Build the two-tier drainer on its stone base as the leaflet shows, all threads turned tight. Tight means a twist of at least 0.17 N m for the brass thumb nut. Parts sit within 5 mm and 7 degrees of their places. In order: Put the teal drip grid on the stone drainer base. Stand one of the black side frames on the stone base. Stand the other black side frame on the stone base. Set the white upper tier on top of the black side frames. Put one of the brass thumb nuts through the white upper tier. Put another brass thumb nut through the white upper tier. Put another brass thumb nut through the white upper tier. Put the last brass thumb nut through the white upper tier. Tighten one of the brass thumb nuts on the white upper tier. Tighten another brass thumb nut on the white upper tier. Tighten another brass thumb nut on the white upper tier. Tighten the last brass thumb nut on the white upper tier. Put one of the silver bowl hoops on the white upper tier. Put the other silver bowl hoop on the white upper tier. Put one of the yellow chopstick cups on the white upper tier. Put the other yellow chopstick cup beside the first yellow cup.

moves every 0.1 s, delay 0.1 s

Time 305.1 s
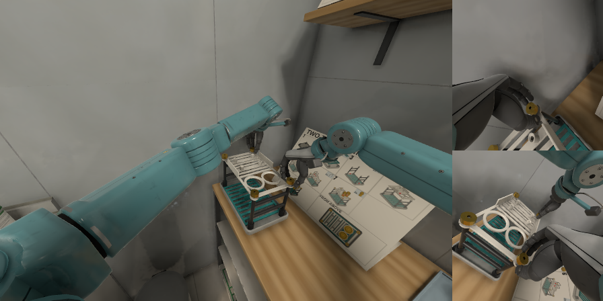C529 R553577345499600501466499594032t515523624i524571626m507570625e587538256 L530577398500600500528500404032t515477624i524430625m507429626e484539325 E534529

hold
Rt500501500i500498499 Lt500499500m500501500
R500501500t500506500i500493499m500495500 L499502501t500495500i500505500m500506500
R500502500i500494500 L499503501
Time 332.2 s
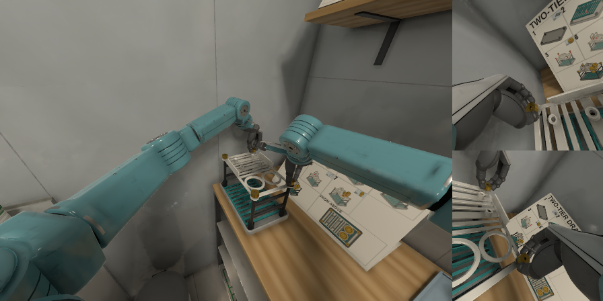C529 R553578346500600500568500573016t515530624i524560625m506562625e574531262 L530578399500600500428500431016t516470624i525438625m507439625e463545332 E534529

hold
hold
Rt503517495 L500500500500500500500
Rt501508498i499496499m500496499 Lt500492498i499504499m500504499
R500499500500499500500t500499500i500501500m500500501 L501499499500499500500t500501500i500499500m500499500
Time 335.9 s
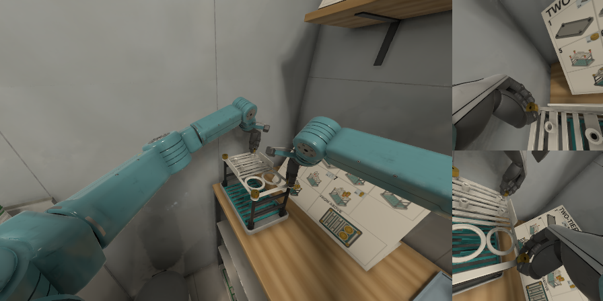C529 R553578346499600500541500591016t515530624i524560626m506561625e581532259 L530578399499600500453500412016t516469624i524438625m506438625e464545332 E534529

R500499500500527500500t503518495 L501500500500526499500t500483495i499508498m500509496
R500499500500510500500 L501500500500511500500i499507498
hold
hold
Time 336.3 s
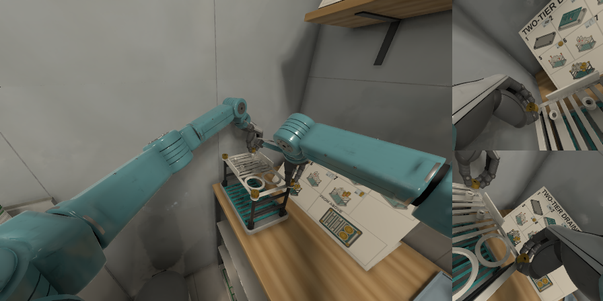C529 R553578345499600500574500568016t515530624i525560626m506561625e570531263 L530578399500600500422500437016t516469624i524438625m506438625e465544332 E534529

Rt502514496i498492497m500493497 L500500500500499500500t500487496i499505498m500506497
Rt501505499i499497499m500498499 Lt500496499i500502499m500502499
R500499500500498500500t500499500i500501500m500501500 L500499500500497500500t500501500i500499500m500499500
R500498500500495500500t500499500i500501500m500501500 L500497500500495501500t500501500i500499500m500499500
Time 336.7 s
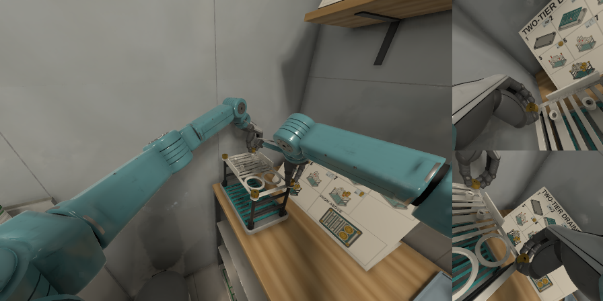C529 R553578346499600500573500568017t515529624i525561626m506562625e570531263 L530578399500600500423500436017t515470624i524438625m506438625e465544332 E534529

R500498500500488500500t500498500i500502500m500502500 L500498500500488501500t500501500i500498500m500498500
R500498500500479500500t500498500i500502500m500502500 L500499499500479500500t500502500i500497500m500498500
R500500500500469500500t500495500i500507500m500506500e528501489 L500500499500469500500t500505500i500494500m500493500e496498501
R500501500500461500500t500494500i500508500m500507500 L500500500500461500500t500506500i500494500
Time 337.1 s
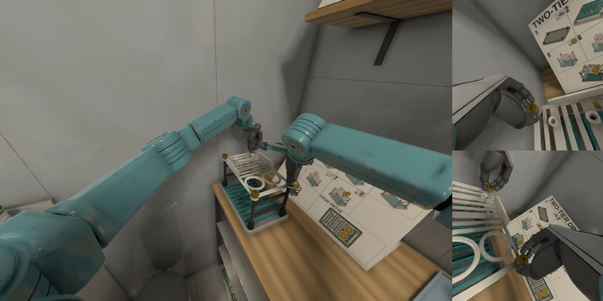C529 R553577346500600500560500580021t514527624i525563626m506564625e575531261 L530577399500600500435500424021t515472624i524436625m506436625e463545332 E534529

R500500499500457500500t501496500m500505500 L501499501501457500500t500503500
R500500499500457501500t501500500i499503500 L501500500500456500500t500501500
R501500500500459501500 L500500500500459500500
R501500501501462500500 L500500500500462500500
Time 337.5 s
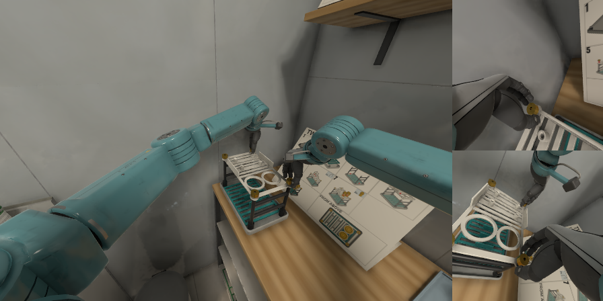C529 R553577345499600500497500600033t515522624i524570626m506570625e586534257 L530577399500600500497500400032t515477624i524430625m506429625e470542331 E534529

R500500500501472500500e501507500 L500500500500472500500
L500500499501487500500
R500500500500497500500
hold
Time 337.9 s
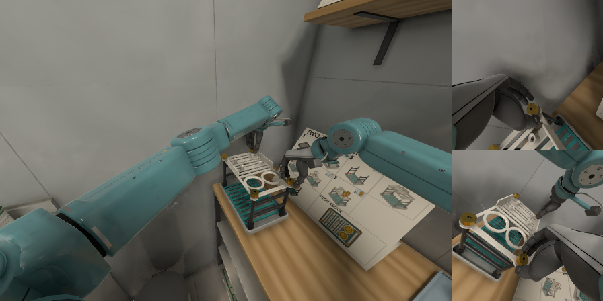C529 R553577345499600500466499594032t515523624i524570626m506570625e588538256 L530577399500600501529501404032t515477624i524430625m506429625e483539325 E534529

hold
L501500500
hold
Rt500504500i500495500m500496500 Lt500496500i499502501m500504500
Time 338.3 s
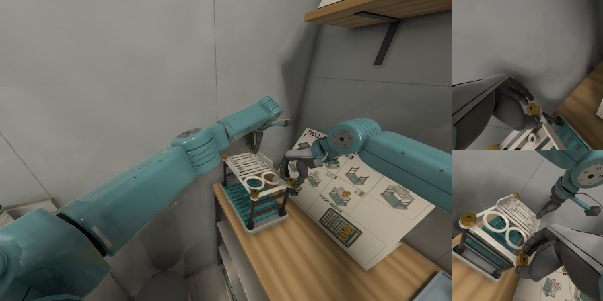C529 R553577346499600500466499594032t515523624i524570626m506570625e588538256 L530577399500600501528501404032t515477624i524430625m506429625e483539325 E534529

R500501500t500506500i500494500m500495500 L500501500t500494500i499504500m500505500
R500502500i500494500m500495500 L500502500i500504500m500505500
R500502500t500505500i500493500m500495500 Lt500495500i500506500m500505500
Rt500499500i500494500m500495500 Lt500496500m500505500
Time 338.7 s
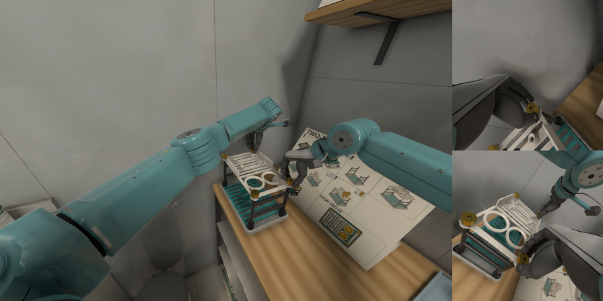C529 R553577345499600500466499594022t515528625i524564626m506565625e588538256 L530577399500600501528501404023t515472624i524434625m506434625e483539325 E534529

R500500500500501499500t500499500i500493500m500495500 L500500500500501500500t500498500i500505500m500505500
Rt500502499i500497499m500499499 Lt500501500i500506500m500500499
Rt501510498i499495498m500497498 L500501500t500494498i500503499m500503498
R501501500500503500500t502517495i498493497m500495497 L500501500499503500500t501486496i499505498m500506497
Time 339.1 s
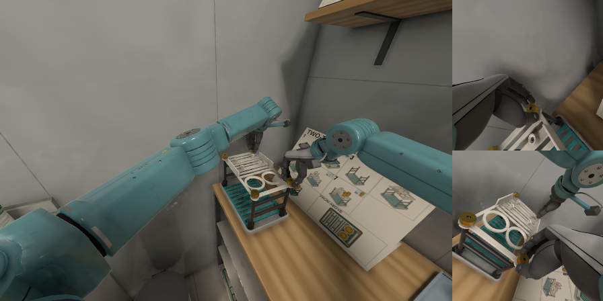C529 R553577345500600500467500594019t515527625i524561626m506562625e588538256 L530577399500600501527501404019t515472625i524438626m506436626e483539325 E534529

R500500500500511500500t502521494i498490497m499492497 L500500499499511500500t501485496
R500500500500521500500t502519494i498490496 L500500500500521500500i499506498
R500500500500532500500 L500500500500533500500m499507498
R500500500500541500500t502515496i498491497m500494498 L500500500500541500500e461507513
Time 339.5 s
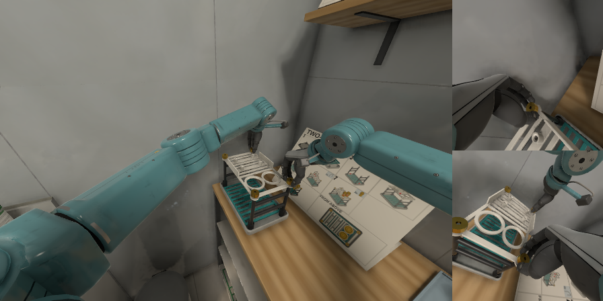C529 R553578345499600500488500599016t515530624i524561626m506561625e588536256 L530577399500600500506500400017t516469624i524438625m507437625e477541328 E534529

R500500500500545501500t502512497i498492498m500495498 L500500500500544500500t501486496i498507498
R500500500500545501500t502514496i498491497m500494497e472487512 L500500500500544500500t501484495i498508497m500508497
R500500500499545500500t502516495i498490497m500493497 L500500500499544499500t501482494i498509497
R500500500499541500500t501514496i499491497m500494498 L500500500500541499500
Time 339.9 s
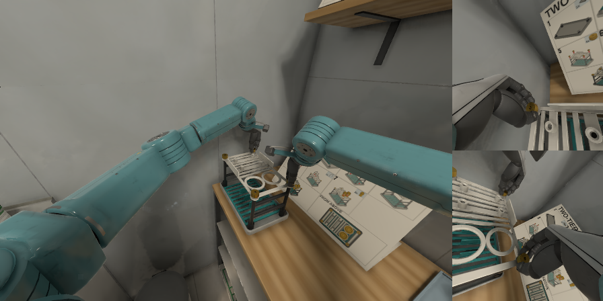C529 R553578345499600500542500591016t515530624i524561626m506561625e580531259 L530577399499600500452500412016t516469624i524438625m506437625e463544332 E534529

R500500500500525500500t501513496i499492497m500495498 L501500500501525500500
Rt501514496i498491497m500494498 L501500500501509500500
Rt502513497i498492498m500494498
hold
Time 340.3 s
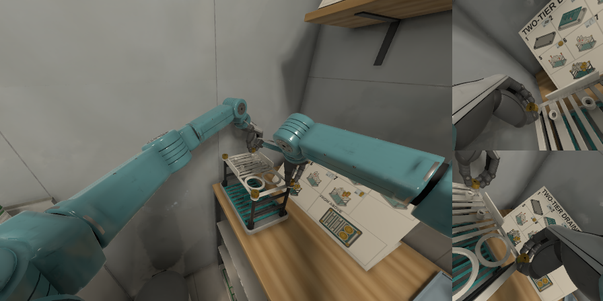C529 R553578346499600500574500568016t515530624i524561626m506562625e570530263 L530578399501600501422501437016t516469624i524438625m506438625e464544332 E534529

Rt501509498i499494499m500496499 Lt500487496i499506498m500506498
Rt500503499i500498499m500499499 Lt500496499i500502499m500502499
R500500500t500499500i500500499m500501500 L501499500500499501500t500501500i500499500m500499500
R500499500500498500500t500499500i500501500m500501500 L501498500499498501500t500501500i500498500m500498500
R500498500500494500500t500498500i500502500m500502500 L500498500500495500500t500501500i500498500m500498500
R500498500500487500500t500498500i500503500m500503500 L500498500500487500500t500501500i500497500m500497500
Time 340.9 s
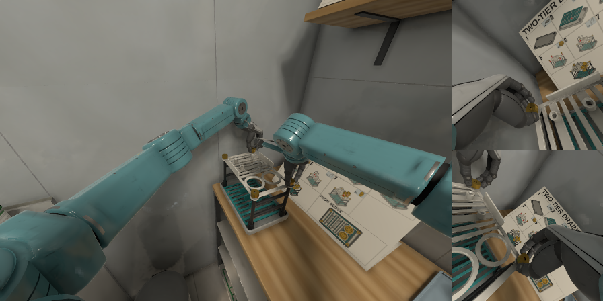C529 R553578346499600500573500569020t515528625i525562626m506563625e570530263 L530577399500600500423500436020t515472625i524437625m506436625e465544332 E534529

R500499500500478500500t500494500i500508500m500507500 L499500500500478500500t500505500i500494500m500494500
R501500500500468500500t500495500i499507500 L500500500500468500500
R500500500500460501500t500497500e532504486 L500501500500460500500i500496500
R500500499500457501500 L501499500500456500500
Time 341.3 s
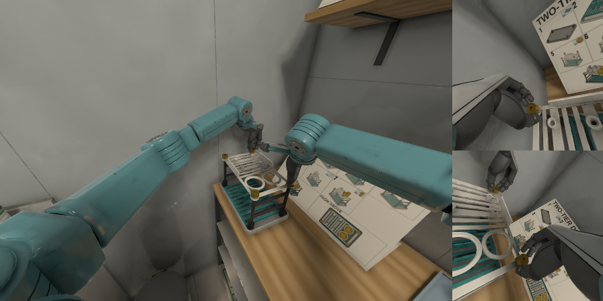C529 R553577346500600500548500588030t515523625i524569626m506569625e578531260 L530577399500600500446500416029t515475625i524432625m506431625e463544332 E534529

R500500500501457500500t501501500 L501499500500456500500
R500500500501460500500 L501500500500459500500
R501500500500463500500 L500500500500463500500
R501500500500474500500 L500500500500474500500
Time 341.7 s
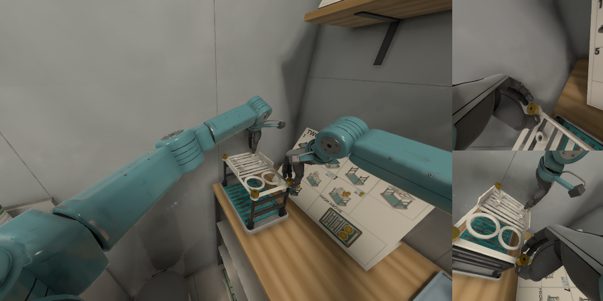C529 R553577345499600500489500599032t515523624i524570626m506570625e587535256 L530577399500600500505500400032t515477625i524430625m506430625e475541329 E534529

R500501500501488500500
L499501499500498501500
hold
Rt500502500i500497500m500499500 Lt500497500m500501500
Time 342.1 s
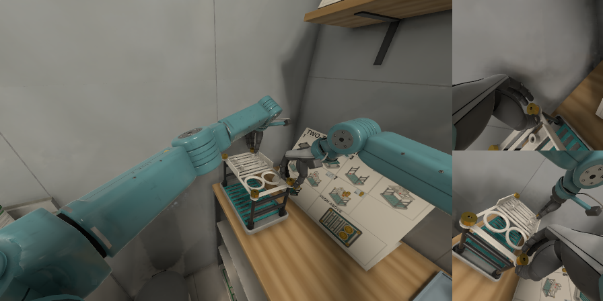C529 R553577345499600501466499594032t515523624i524570626m506570625e588538256 L530577399500600500528500404032t515477625i524430625m506430625e484539325 E534529

R501501500t500505500i500493500m500495500 L501501500t500493500i500504500m500505500
R500502500t500505500 L500502500
R500502500t500505500i500493499m500495500 L500502500t500494500i500504500m500505500
Rt500502500i500493499m500495500 Lt500495500i500504500m500505500
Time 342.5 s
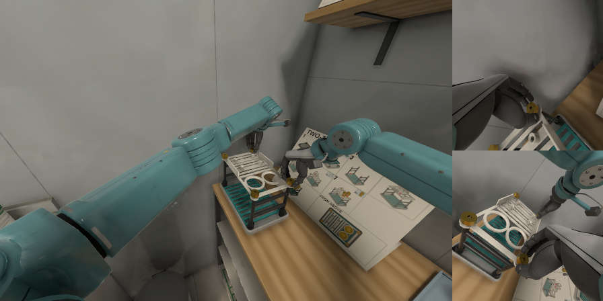C529 R553577346499600501466499594024t515527625i524565626m506567626e588538256 L530577398500600500528500404024t515472625i524433625m506433625e484539325 E534529

R500500500499501500500t500499500i500495500m500495500 Lt500501500i500504500m500505500
Ri500499500m500495500 L500501501500501500500i500504500m500500499
Rt500503499i500497499m500499499 Lt500496499i499500500m500502499
R500501500500501500500t501511497i499495498m500497498 L501500500500501500500t501487497i499502499m500504498
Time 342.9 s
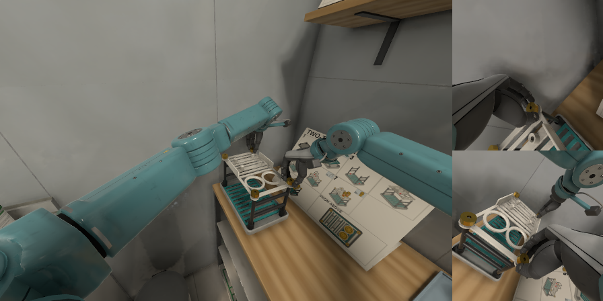C529 R553577346499600500467500594020t515527625i524562626m506563626e587538256 L530577399500600500528500404020t515471625i524436625m506436626e484539325 E534529

R500501500500508500500t501517496i498491497m500493497 L500500499500508500500t501482495i499504499m500506498
R500500500500517500500t501516496i498491497m500493497e502490498 L500500500500517500500t501484496e472505512
R500500500500528500500t501513497i499492498 L500500501500528500500t501485495i499506498m500508497
R501500500500538500500 L500500501500538500500t501483495
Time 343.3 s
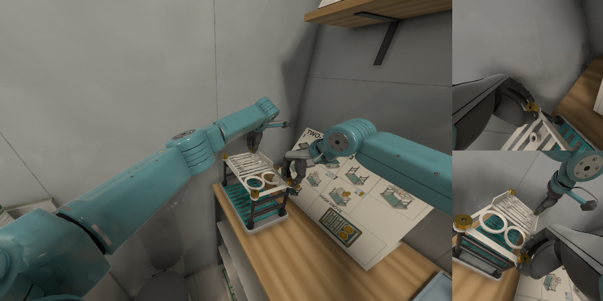C529 R553578346499600500478500598017t515529624i524561626m506562625e588537256 L530578399499600500516500401017t516469624i524436625m506436625e478541328 E534529

R500500500500543500500t502512497 L500500500500543499500t501481494i499507498m500509497
R500500500500545500500i498492497 L500500500500545499500
R500500500500545500500t502513496 L500500501500545500500t501482494
R500500500500544500500t502515496i498491497m500492497 L500500501500544500500t501483494
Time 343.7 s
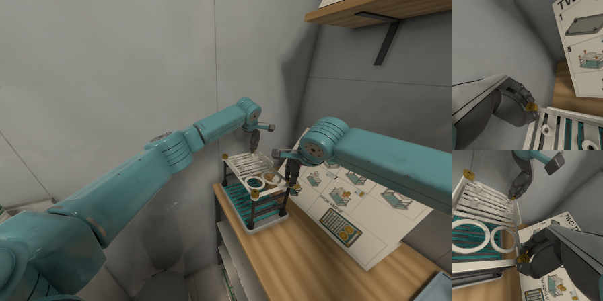C529 R553578346499600500536500593017t515529624i525561626m506562625e582532259 L530578398499600500458500409017t516468624i524437625m506436625e464544332 E534529

R500500500500532500500t502517495 L501500500500532499500t501481494
Rt503518494i498490496m500491496 L501500500500515499500
R500500499500503500500m499491496
hold
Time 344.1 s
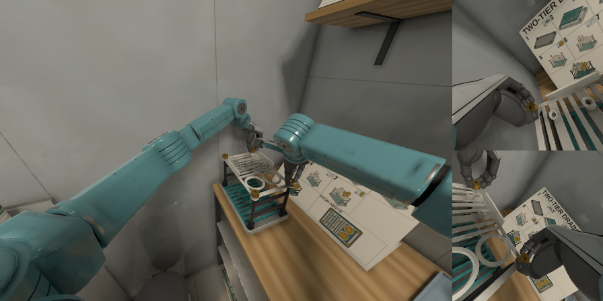C529 R553578346499600501573500568017t515530624i525561626m507562625e570531263 L530578399500600501422501437017t516469625i524437625m506437625e464545332 E534529

Rt502517495
Rt502515496i498491498m500492497 Lt501483494i499506498m499508497
Rt501507499i499496499m500496499 Lt500492498i500503499m500504499
Rt500499500i500500499m501500500 Lt500501500i500499500m500499500
R500499500500498501500i500501500m500501500 L501499500500498501500
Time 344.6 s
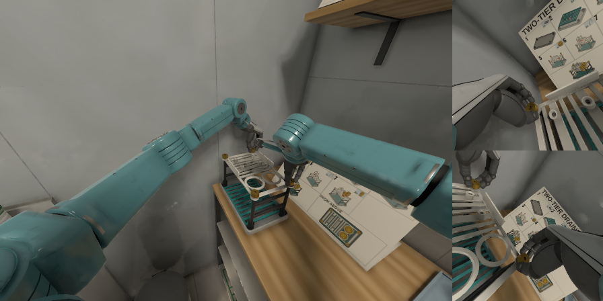C529 R553578345500600501573500568018t516529624i525561626m506562625e570531263 L530578399500600500422501437018t516470625i524437625m506437626e464545332 E534529

R500498500500496501500t500499500i500502500m500502500 L501498500500496501500t500501500i500498500m500498500
R500498500500490500500t500498500i500502500m500502500 L500498500500490500500t500501500i500497500m500498500
R500499500500483500500t500497500i500503500m500504500 L500498500500482500500t500503500i500496500m500496500e493498501
R500500500500472500500t500494500i499507500m500506500 L500500500500472500500t500506499i500495500m500495500
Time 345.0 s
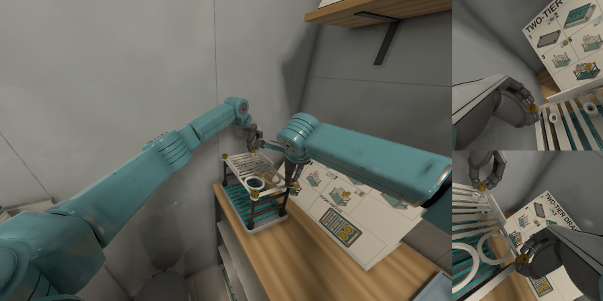C529 R553577346499600501568500573022t515527624i525564626m506564626e572531262 L530577399500600500427500432022t515472625i524435625m506435626e464544332 E534529

R500500500500463500500t500497500i499506500 L501500500500463500500
R501500500500458500500 L500500500500457500500t500503500
R501500500500456500500 L500500500500456500500
R500500500501458500500 L500500500500458500500
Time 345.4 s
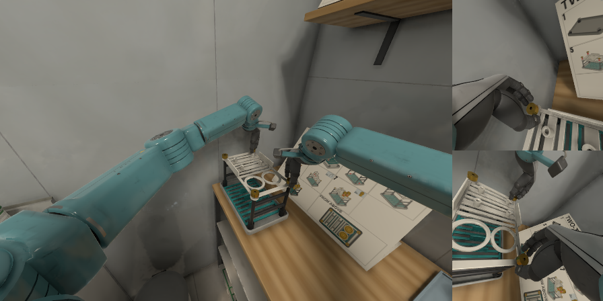C529 R553577345499600500517500599032t515523624i524570625m506570626e584533258 L530577399499600500477500403032t515477624i524430625m506430626e466543332 E534529

R500500500501461500500 L500500500500461500500
R500500500500468500500 L500500500500468500500
R501500500500483500500 L500500500500482500500
hold
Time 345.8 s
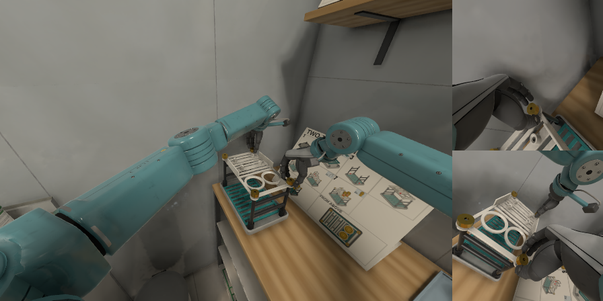C529 R553577346499600500467500594032t515523624i524570625m506570626e587539256 L530577399500600500527500404032t515477625i524430625m506430626e482539326 E534529

hold
R500500500500500500500
hold
hold
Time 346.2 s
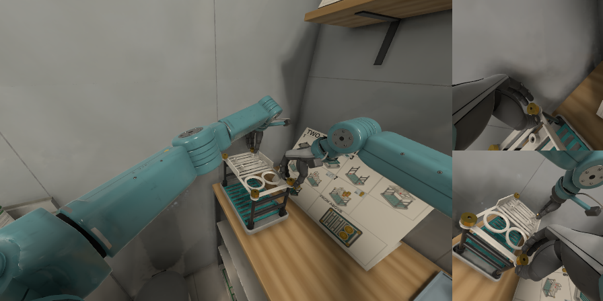C529 R553577345499600500466499594032t515523624i524570625m506570626e587539256 L530577399500600500529500404032t515477625i524430625m506430626e484538325 E534529

R500502500t500505500i500495500m500495500 L500501500t500494500i500504501m500505500
R500503500t500506500m500494500 L500502500t500493500m500506500
Rt500506500i500495500 L500502500500501500500t500493500i500505500
Rt500505500i500494500m500494500 Lt500494500i500507500m500506500
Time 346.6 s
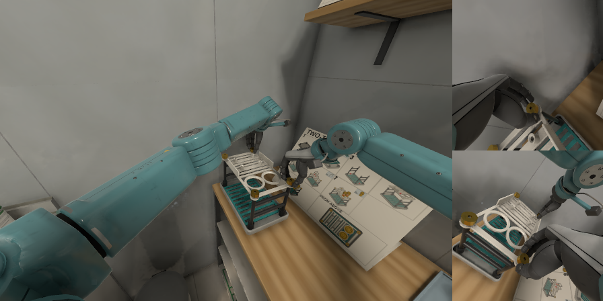C529 R553577345499600500466499594024t515527625i524566625m506566626e587540256 L530577399500600500528500404023t515472625i524433626m506434626e484539325 E534529

R500500500500501500500t500499500i500495500m500494500 Lt500500499i500507500m500506500
Ri500494500m500494500 Li500504499m500501499
Rt500505499i499498500m500497499 L501501500500501500500t500491497i499503498m500503498
R500500500500502500500t501514496i499496498m500496497 L501500499500503500500t501482496i499505498m500505497
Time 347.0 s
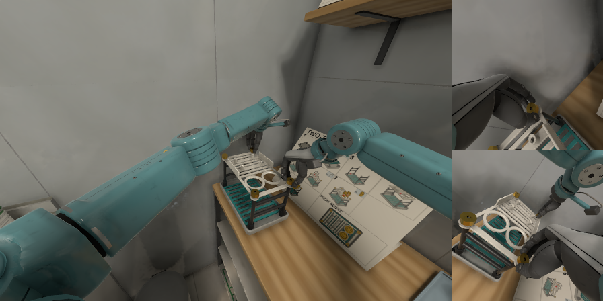C529 R553577345499600500467499594020t515527625i524562626m506562627e588540256 L530577399500600500528500404020t515472625i524438626m506437626e484539325 E534529

R500500499500510500500t502521494i498494497m500493496e502493498 L500500499500510500500t502478494i498508498m500508497
R500500500500520500500t502521494i499492497m499491496 L500500500500520500500i498509497
R500500500499532500500t501516496i499493498m499491497 L500500500500532500500t501481494m499509496e461507515
R500500500499540500500t501513497i499494499m499493497 L500500500500540500500t501482494
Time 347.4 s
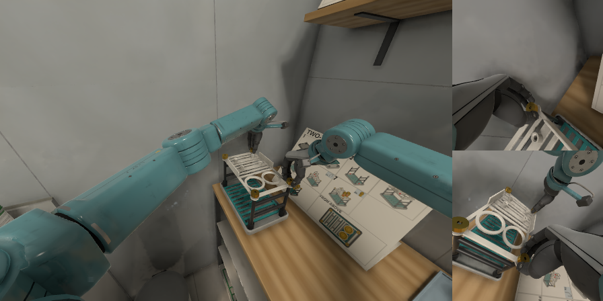C529 R553578346499600500487500599017t515530624i524562625m506563626e588538256 L530578399499600500507500400017t516469624i524437626m507437625e477541328 E534529

R500500500500544500500t501513496i499494498m500492496 L500500500500544499500
R500500500500545500500t501514496i499493498 L500500500499545499500
R500500500500545500500e465491515 L500500500500545500500
R500500500500542500500 L500499500500541500500
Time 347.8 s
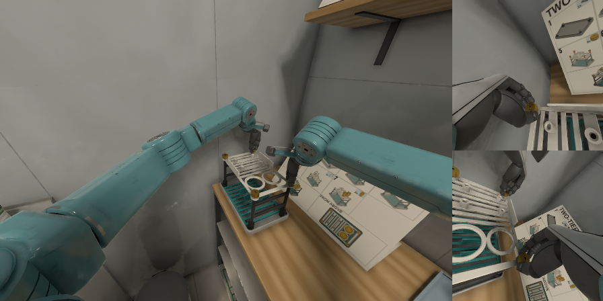C529 R553578345499600500548500588017t515530624i524561625m506563625e581533259 L530578398500600500446500416017t516469624i524437625m506437625e464544332 E534529

R500500500500527500500t502515496m499491497 L500499500500526499500
hold
L501499500501502500500
R500500499500500500500t502515495
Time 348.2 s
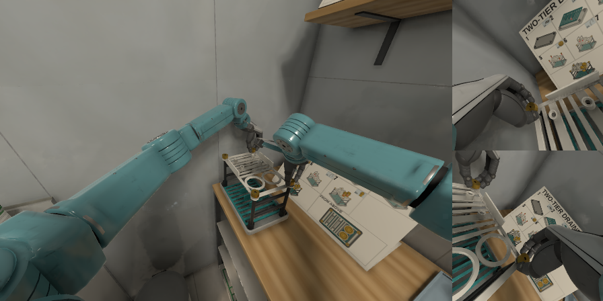C529 R553578346499600500573500568017t515530624i524561625m506563626e570532263 L530578399501600500423500436016t516469624i524437625m505438625e464544332 E534529

hold
R500500500
Rt502516495i498492497m500491496
Lt499482494m501507497
Rt502512496i498494498m500493497 Lt499486496i499507498m501505498
Rt501504499i500498500m500498499 Lt500495499i500502500m500502500
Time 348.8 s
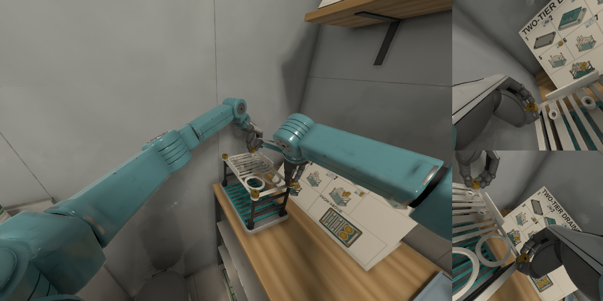C529 R553578346499600500573500568016t515530624i524561625m506563625e570532263 L530578399501600500422501437016t516469624i524437625m506438625e464544332 E534529

R500499500500499500500t500499500i500501500m500501500 L501499500500499501500t500501500i500499500m499500500
R500498500500498500500t500499500i501501500m500501500 L501498500500498501500t500501500i500499500m499499500
R500498500500495500500t500498500i500502500m500502500 L501498500500495500500t500501500i500498500m500498500
R500498500500488500500t500498500i500503500m500502500 L500498500500488500500t500501500i500497500m500497500
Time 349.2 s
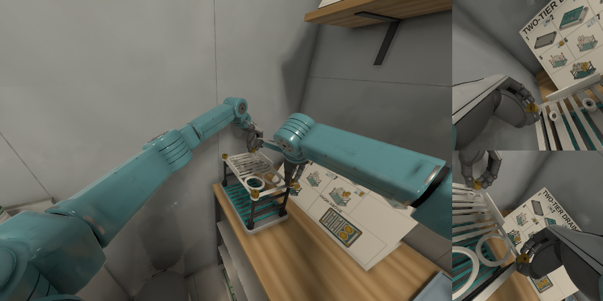C529 R553577346499600500572500570020t515528624i525563626m506564626e570532263 L530577399500600500424500435021t516472625i524436625m505437625e464544332 E534529

R500499500500479500500t500495500i500507500m500506500 L499500500500479500500t500504500i500494500m500494500
R501500500500469500500t500495500e529501488 L500500500500469500500t500505499m500495500
R501500500500461500500t500497500i499505500 L500501500500461500500t499504500m501496500
R501500499500457500500i499502500 L501500500500457500500
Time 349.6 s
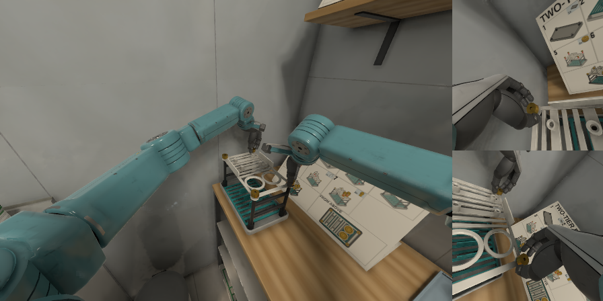C529 R553577346500600500543500590031t515524624i525569626m506570626e578532260 L530577399500600500451500413030t516476624i524431626m505431625e463544332 E534529

R500501499500457501500 L501500500500456500500e529489492
R500500500501459501500 L500500500500459500500
R501500501501462500500 L500499500500462500500
R501500501501472500500 L500500500500472500500
